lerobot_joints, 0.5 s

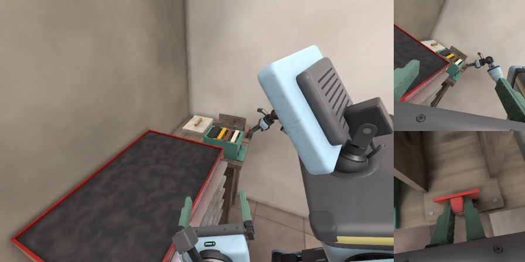R joints 0 44 60 102 -111 77 -24, 345 -682 859, 65 -6 -76, -9 -100 -1, 15. L joints 72 72 -18 131 -42 41 -19, 402 171 1183, 22 -97 -7, -93 -23 28, 110. Torso joints 379. Base. Camera 352 419 1523, 28 -80 -53, -95 -33 -2
{"right_j1.pos": 0.4, "right_j2.pos": 44.1, "right_j3.pos": 60.0, "right_j4.pos": 101.6, "right_j5.pos": -110.8, "right_j6.pos": 77.3, "right_j7.pos": -23.8, "right_grip.pos": 14, "left_j1.pos": 72.4, "left_j2.pos": 72.0, "left_j3.pos": -18.2, "left_j4.pos": 130.5, "left_j5.pos": -41.7, "left_j6.pos": 40.6, "left_j7.pos": -19.2, "left_grip.pos": 100, "t1.pos": 378.8, "forward.pos": 0.0, "left.pos": 0.0, "turn_left.pos": 0.0}

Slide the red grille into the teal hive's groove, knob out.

{"right_j1.pos": -0.6, "right_j2.pos": 45.1, "right_j3.pos": 64.3, "right_j4.pos": 112.7, "right_j5.pos": -110.3, "right_j6.pos": 84.8, "right_j7.pos": -13.6, "right_grip.pos": 0, "left_j1.pos": 72.3, "left_j2.pos": 72.1, "left_j3.pos": -18.2, "left_j4.pos": 130.5, "left_j5.pos": -41.6, "left_j6.pos": 40.6, "left_j7.pos": -19.3, "left_grip.pos": 100, "t1.pos": 379.0, "forward.pos": 0.0, "left.pos": 0.0, "turn_left.pos": 0.0}
